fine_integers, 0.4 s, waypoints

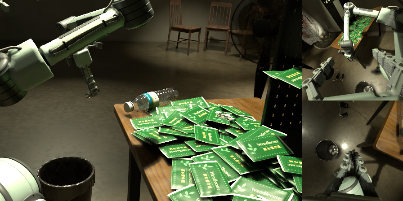R 506 -129 780, 27 -20 -94, -54 -84 3, 6. L 399 71 1069, 5 -90 -44, -97 7 -24, 116. Camera -359 -824 1161, 83 44 -35, 48 -87 6
50615,-12939,77972,28619,-8311,4853,604,39933,7113,106932,13958,-17513,11387,11600

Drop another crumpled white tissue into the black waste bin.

54393,-3472,67257,30358,-2954,5905,786,39938,7113,106931,13943,-17502,11391,11600
